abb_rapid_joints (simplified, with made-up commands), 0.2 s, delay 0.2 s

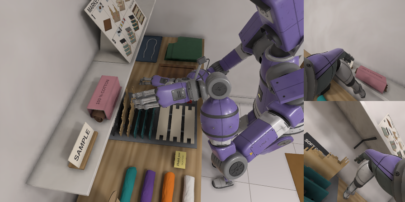R joints 40 17 -39 104 -41 -69 51, 585 -145 168, 58 -35 -73, 77 -6 64, 96, tips 15 -12 123, 23 106 124, 6 106 125, -10 40 66. L joints 73 34 -12 126 24 -96 82, 551 205 518, 70 -46 -55, -68 -66 -31, 96, tips 15 12 123, 21 -106 124, 4 -106 125, -13 -107 122. Torso joints 486. Base. Camera 496 655 1026, 6 -63 -77, -100 -4 -5
T_ROB_R: MoveAbsJ [40.1,17.4,-39.5,103.5,-41.3,-68.8,51.2], v10, fine, tool0;
T_ROB_R: g_MoveTo 96.0;
T_ROB_R: Set_thumb [15.1,-12.3,123.0];
T_ROB_R: Set_index [23.2,105.6,124.3];
T_ROB_R: Set_middle [6.1,106.3,125.3];
T_ROB_R: Set_ring [-10.1,40.2,66.0];
T_ROB_L: MoveAbsJ [73.5,33.9,-12.4,126.0,24.3,-95.9,81.8], v10, fine, tool0;
T_ROB_L: g_MoveTo 96.0;
T_ROB_L: Set_thumb [15.0,12.0,123.1];
T_ROB_L: Set_index [21.1,-105.6,124.2];
T_ROB_L: Set_middle [4.0,-106.2,125.3];
T_ROB_L: Set_ring [-12.6,-106.9,121.5];
Set_torso [486.3];
Set_base [0.0,0.0,0.0];

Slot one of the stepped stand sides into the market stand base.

T_ROB_R: MoveAbsJ [40.0,17.4,-39.5,103.7,-41.3,-68.8,51.2], v150, fine, tool0;
T_ROB_R: Set_thumb [14.9,-12.0,123.1];
T_ROB_R: Set_index [22.6,105.6,124.3];
T_ROB_R: Set_middle [5.4,106.3,125.3];
T_ROB_R: Set_ring [-10.1,40.2,65.9];
T_ROB_L: MoveAbsJ [73.5,34.0,-12.3,126.2,24.3,-96.0,81.9], v150, fine, tool0;
Set_base [15.8,-19.1,7.8];
